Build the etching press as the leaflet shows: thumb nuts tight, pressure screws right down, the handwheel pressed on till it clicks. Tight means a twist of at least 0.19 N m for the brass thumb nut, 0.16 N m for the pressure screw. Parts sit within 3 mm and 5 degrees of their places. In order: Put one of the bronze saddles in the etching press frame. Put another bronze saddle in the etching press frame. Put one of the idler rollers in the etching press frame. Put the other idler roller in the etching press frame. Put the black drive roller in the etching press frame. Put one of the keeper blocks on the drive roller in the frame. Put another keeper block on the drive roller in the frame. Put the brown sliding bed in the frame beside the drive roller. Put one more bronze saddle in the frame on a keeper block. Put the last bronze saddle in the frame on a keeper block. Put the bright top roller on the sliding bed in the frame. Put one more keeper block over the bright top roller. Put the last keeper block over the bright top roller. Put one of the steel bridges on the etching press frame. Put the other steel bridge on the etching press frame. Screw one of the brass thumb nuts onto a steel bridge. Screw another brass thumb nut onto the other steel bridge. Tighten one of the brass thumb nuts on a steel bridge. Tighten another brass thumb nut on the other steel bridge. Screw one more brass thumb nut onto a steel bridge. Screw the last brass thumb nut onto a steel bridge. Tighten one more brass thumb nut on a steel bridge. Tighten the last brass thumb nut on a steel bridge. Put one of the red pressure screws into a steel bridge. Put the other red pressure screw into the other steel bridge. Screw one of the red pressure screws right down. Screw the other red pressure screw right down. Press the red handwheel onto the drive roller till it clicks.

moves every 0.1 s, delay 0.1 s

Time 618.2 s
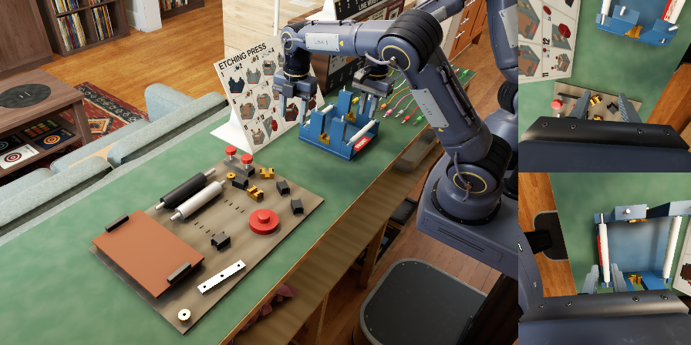C539 R587657520499600500423500563022e657564531 L525650490500600501588500452050e574570432

R501474500 L482499451499493500500
R501486500 L482499452500493500500
L482499452500492500500
L483499452500492500500
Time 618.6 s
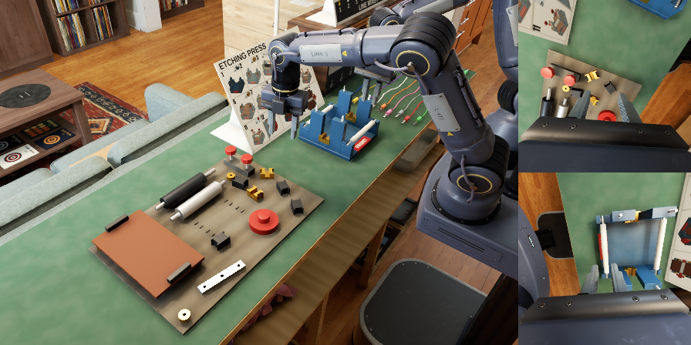C539 R586650520500600500422500563022e659563531 L517650469500600500592500462050e576568423

L483499452499492501500
L483499452499493501500
L483499453500493500500
L482499452500493500500
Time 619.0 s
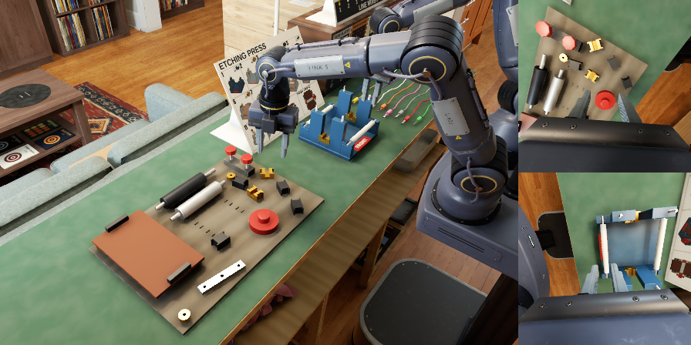C539 R586650520500600500422500563022e659563531 L509650449500600500596500472050e577568417

L483499454500493500500
L487499462500494500500
L491499472500495500500
L496499485
